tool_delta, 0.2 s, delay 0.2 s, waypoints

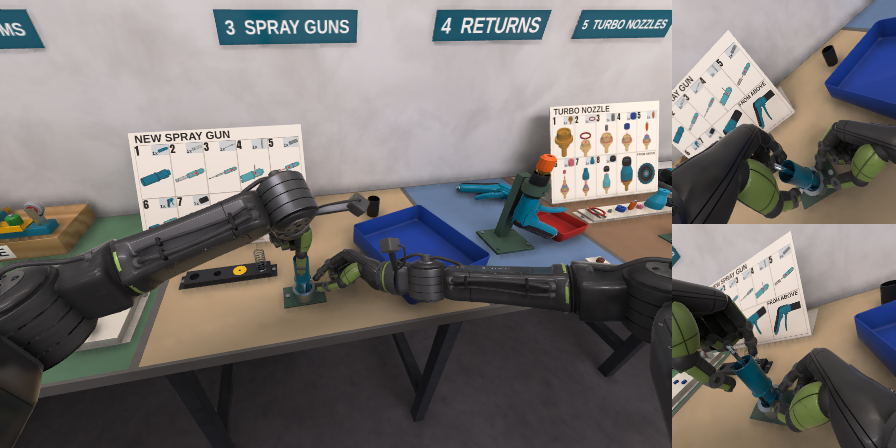R -35 460 433, -86 48 -16, -19 -1 98, 4, tips 15 33 124, 16 61 125, 6 44 74, -10 40 66, -21 40 59. L -71 392 431, -2 100 0, 19 1 -98, 26, tips 15 -18 124, 15 -75 125, 7 -44 74, -10 -40 66, -22 -39 60. Base. Head -11 35. Camera 1282, 0 58 81, 100 0 0

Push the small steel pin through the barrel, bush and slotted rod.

R500499500501500501501t500501500i500500500m500500499r500500500l499500500 L500500502500500500501t500500499i500500500m500500500r500500500l500500499 B500500500
